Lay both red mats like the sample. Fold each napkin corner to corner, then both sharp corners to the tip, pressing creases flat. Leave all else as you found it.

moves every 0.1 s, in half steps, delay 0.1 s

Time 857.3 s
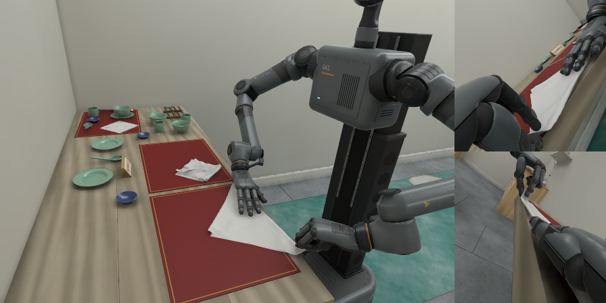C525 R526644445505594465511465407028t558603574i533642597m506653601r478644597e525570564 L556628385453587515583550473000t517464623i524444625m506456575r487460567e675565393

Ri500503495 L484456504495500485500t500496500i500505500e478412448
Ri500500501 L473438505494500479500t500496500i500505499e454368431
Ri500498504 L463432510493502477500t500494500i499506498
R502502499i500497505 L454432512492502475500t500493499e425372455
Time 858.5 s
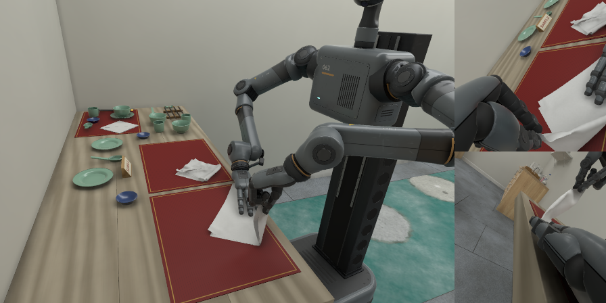C525 R526644445505594465511465407028t558603574i533643596m506653601r478644597e525570564 L526602392499600500595501470000t515462624i524449625m506456570r487459563e638548374

L426530522493500477500m500500497
L430540522492500475500m500500497r500500497
L442540518492500479500m500500497r500499497
L458532515493500486500m500500497
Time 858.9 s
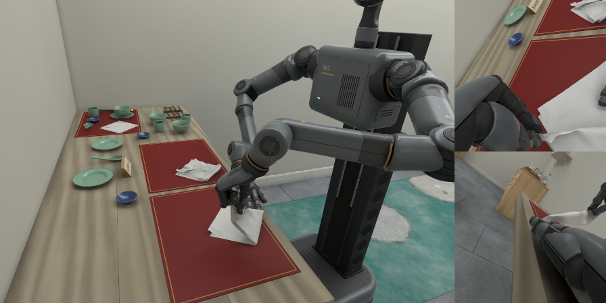C525 R526643445505594465511465407028t558603574i533643596m506653601r478644597e525570564 L510608396517598495594482471000t515462624i524449625m506456567r487459560e613555378

Rm500495504 L477522507495500491500m500499498
Lr500499499
L499502498
Lr500499499
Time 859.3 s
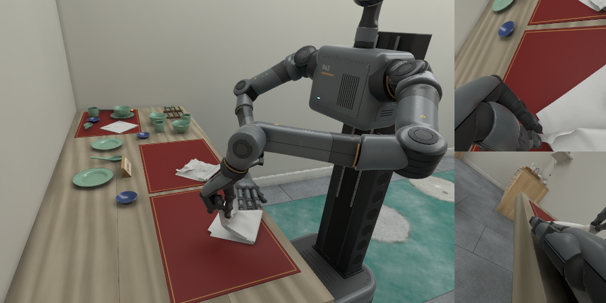C525 R526644445505594465511465407028t558603574i533643596m506653601r478644597e525570564 L504613398525596492592473471000t515462624i524449625m506455564r487458557e602557382

Rm500496505
hold
L498500501
hold
L500500500
Lt502491497i499507497m500501502r500501502
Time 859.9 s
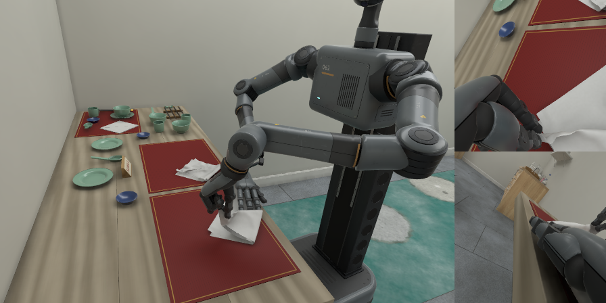C525 R526643445505594465511465407028t558603574i533643596m506653601r478644597e525570564 L504613398525597492592474471000t515462624i524449625m506455564r486457556e602557382

Rm500496505 Lt502503499i501494500m500500506r500502506
Lt502511499i502485500m500501510r500501506
Lt502513500i502484500r500501506
Lt501511500i502486500m500500505r500501506
Lt500505500i501494500m500500502
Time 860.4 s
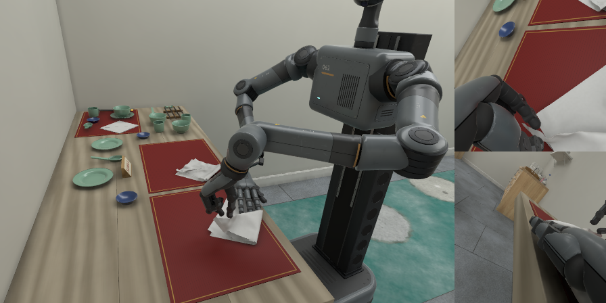C525 R526643445505594465511465407028t558603574i533643596m506653601r478644597e525570564 L504613398525597492592474471006t517470624i525438625m506456573r487459562e603557382

hold
hold
L491492500i500501500
L479482499
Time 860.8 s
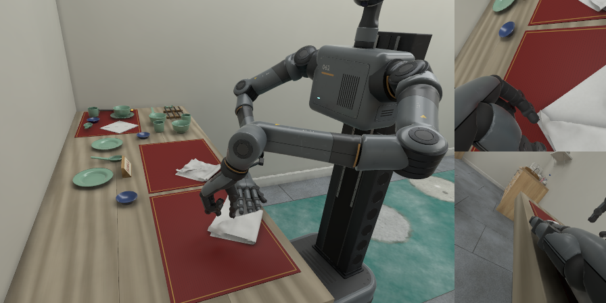C525 R526643445505594465511465407028t558603574i533643596m506653602r478644597e525570564 L504613398525597492592474471014t517475624i525432625m506456575r487460567e603557382

L469476473
L466474441
L482476420502502504500
Rm500495505 L509478412502502508500
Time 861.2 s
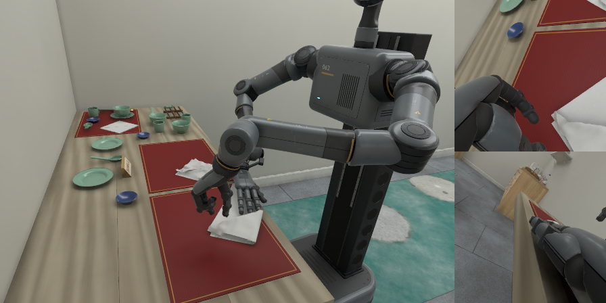C525 R526643445505594465511465407028t558603574i533643596m506653601r478644597e525570564 L499608392525597492592474471014t517475624i525433625m506456575r487460567e597554384

L546482423504502512500
L577488440505504515500e594490456
R499490503 L593490453506506517500e618486458
R496476509 L596492460506506517500e623482469
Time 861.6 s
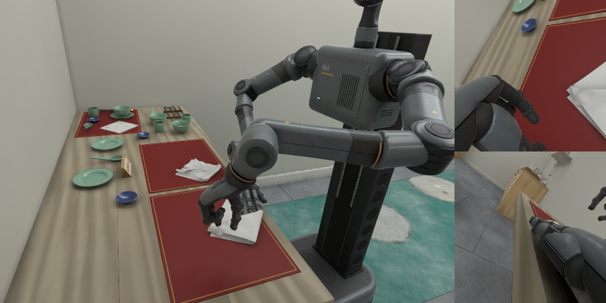C525 R526643445505594465511465407028t558603574i533643596m506653601r478644597e525570564 L507604376517598494593482469014t517475624i525433625m506456575r487460567e609552378

R488458520m500497503 L594494464506504517500
R484444526500502500500m500502498 L586492465507504514500
R495446489497510499500m500504496 L566494475505504511500
R507458443494518501500m500504496 L545496482504502507500
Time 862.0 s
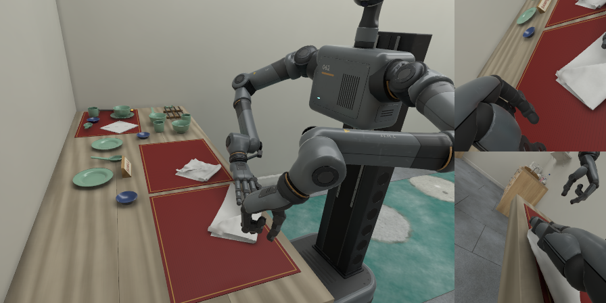C525 R524636449504594466510466407026t558603574i533643596m506649606r478644597e523563569 L527603368504600498593496465014t517475624i525433625m506456575r487460567e634547373

R515480410492526502500 L522500491
R513502397489532501500
R514518399489532501500 L499502498
R515528407490530503500
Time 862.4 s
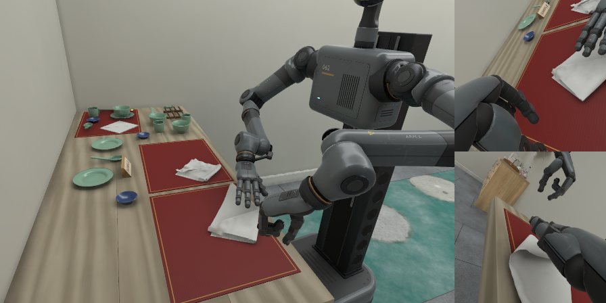C525 R526630432498592460494460408028t558603574i533643596m506653602r478644597e535583561 L533602366500600499593499463014t517475624i525433625m506456575r487460567e641545373

R511548438492520502500
R507566470496510502500 L503500501
R502560490
R501538497
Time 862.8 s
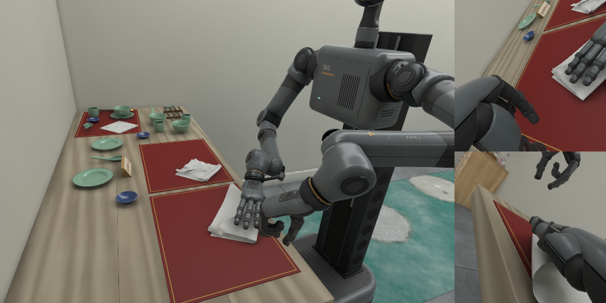C525 R527640418491590457480456412028t558603574i533643596m506653602r478644597e553598547 L533602366500600499593499463014t517475624i525433625m506456575r487460567e640545373

R500504500
R501474502
R499444503
R496428509504502498500e463480519
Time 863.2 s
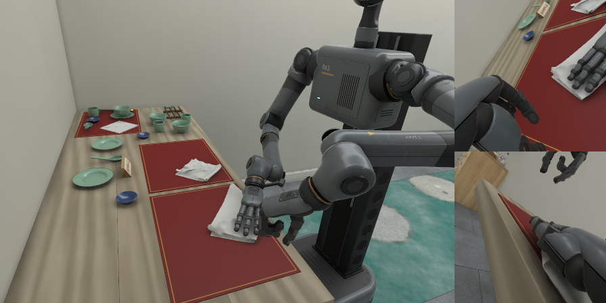C525 R528642418491590457480456413028t558603574i533643596m506653602r478644597e555599546 L533602366501600499593499463014t517475624i525433625m506456575r487460567e640545373

R486430534512508494500e456472532
R474440560521514489500e455468543
R467450577526518489500e458466546
R464458583529518487500
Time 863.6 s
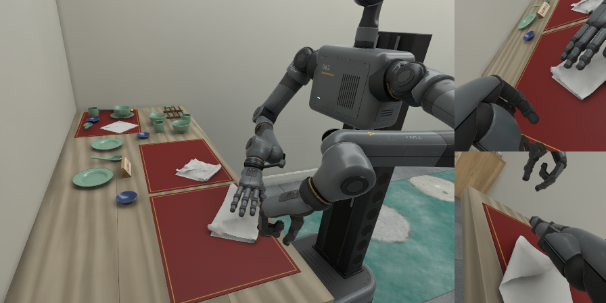C525 R525628425492593465474464410028t558603574i533643596m506653602r478644597e546594553 L533602366501600499593499463014t517475624i525433625m506456575r487460567e640544373

R463462586531520486500
R462460584532520488500
R464462583530520489500
R463464582529518487500
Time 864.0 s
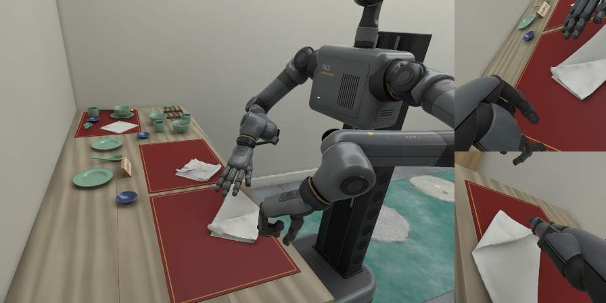C525 R517619444497599487458487410028t558603574i533643596m506653602r478644597e538586561 L533602366501600499593499463014t517475624i525433625m506456575r487460567e640544373

R470472565524514490500
R479482542517510494500
R489490522509506495500
hold
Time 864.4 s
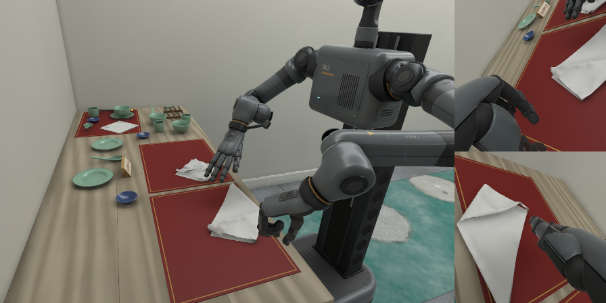C525 R510613458503600504448505414028t558603574i533643596m506653602r478644597e534580566 L533602366501600499593499463014t517475624i525433625m506456575r487460567e640544373

hold
hold
Lt503499500i500496501m500500501
Lt524489499i502478501m500498515r500500505
Lt545469487i504456495m500475542r500493529
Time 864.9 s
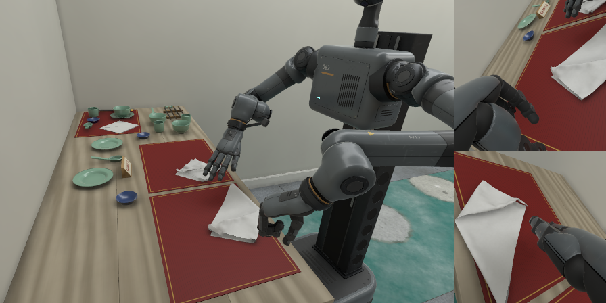C525 R510613459504600505448507415028t558603574i533643596m506653602r478644597e534580566 L533602366501600499593499464014t517475624i525432625m506456575r487460567e640544373

Lt548450471i507438478m500425545r497455551
Lt526441458i505451476m500396511r493412535
R501500502 Lt496448461i503471480m500416484r492407504
Lt486469477m500459477r494440482
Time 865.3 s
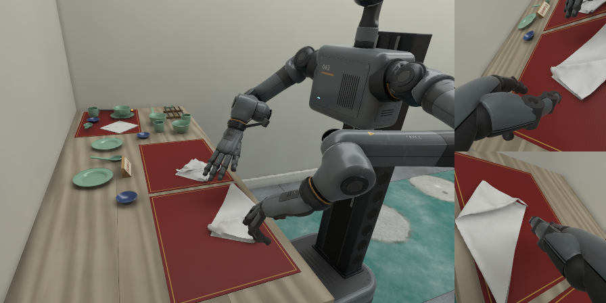C525 R510613459504600505448507415028t558603574i533643596m506653602r478644597e534580566 L533602366501600499593499464032t573429598i532372610m506389625r484420619e640544373

Lt490488492i501493492m500489490
Lt494496498m500497497r499491491
Rt502499501i500499501
Rt516486508i499491509m500483514r501493506 Lm500499499
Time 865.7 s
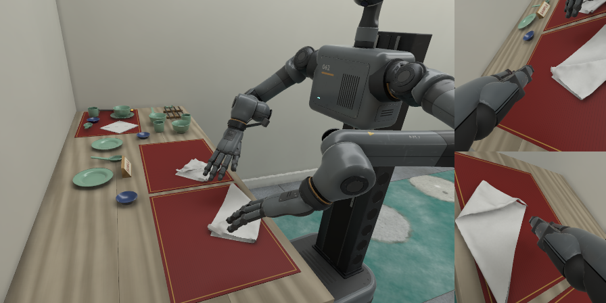C525 R510613459504600505448507415028t558603574i533643596m506653602r478644597e534580566 L533602366501600499593499464029t560399575i533359598m506348602r479360601e640544373

Rt522459526i497479519m500437523r504460522 Lt499499499
Rt506430542i496470523m500402496r508415509
Rt467411543i497471518m500413461r508407467
Rt443421526m500453455r504438448
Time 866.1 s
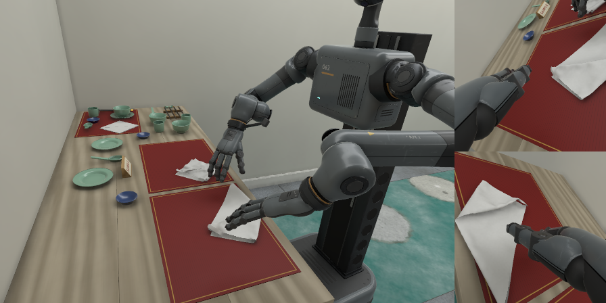C525 R510613459504600505448507415023t579568597i531624614m506591624r482602619e534580566 L533602366501600499593499464028t558397574i533358596m506347601r478356597e640544373

Rt449449508
Rt474475497m500497493
Rt488490497m500500495
Rm500500496
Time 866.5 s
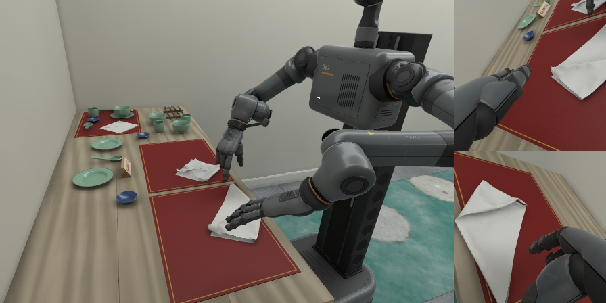C525 R510613459504600505448507415067t523491623i529606623m506544579r487540567e534580566 L533602366501600499593499464028t558397574i533358596m506347601r478356597e640544373

R504502500t496508501i499490502 L503502505501500502500
R512510501t498511502i498484502 L511510517503502505500
R519516502t499511501i498485501 L521524537505502509500
R521516503t500511500i499489500 L532538558507504514500
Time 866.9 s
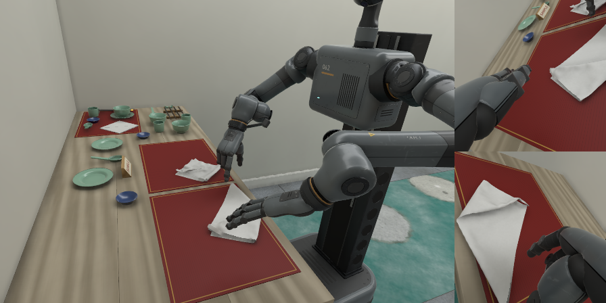C525 R511614459504600505448507415059t517494624i528597625m506544575r487540567e534580566 L533603368499600500593501463028t558397574i533358596m506347601r478356597e642544373

R517512503t500510500i499490500 L542548573509506518500
R510506502t500511500i499489500 L545550580509506518500
Rt500501500i500500499 L546552582507504519500e548490511
Rt500506500i500497500m500500499r500500499 L544554583510504520500e542498512
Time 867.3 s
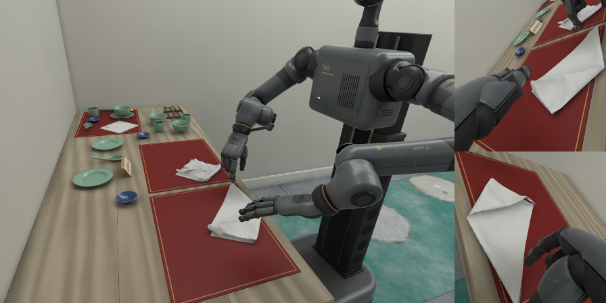C525 R515616460504600505448506415039t517507624i527582625m506544575r487540567e536582567 L541613383487599506591514460028t558397574i533358596m506347601r478356597e653544376

Rt500502500i500497500r500501500 L545556580510506520500e539510514
R498500501 L542556578509506518500
Rt500503500 L535554565507504514500
R500500500t500503500m500500501 L521546537505502509500
